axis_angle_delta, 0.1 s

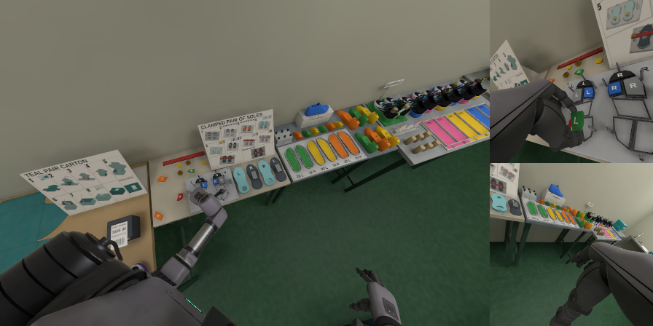R 296 -373 251, 0 0 -100, 100 0 0, 96, tips 15 -12 123, 26 105 124, 5 106 125, -16 106 122, -40 102 103. L 285 335 71, 0 0 -100, -13 -99 0, 21, tips 15 -21 124, 22 -69 126, 5 -43 69, -11 -41 61, -27 -39 55. Base. Head 32 64. Camera 213 33 949, 37 23 -90, 53 -85 0

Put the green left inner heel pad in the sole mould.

left position: 0.0 0.0 -0.4; gripper: 0.6; thumb: 0.1 -0.5 -0.1; index: 0.0 0.5 -0.1; middle: 0.0 0.0 0.0; ring: 0.0 0.0 0.1; little: 0.0 0.0 0.0
base: 0.0 0.0 0.0
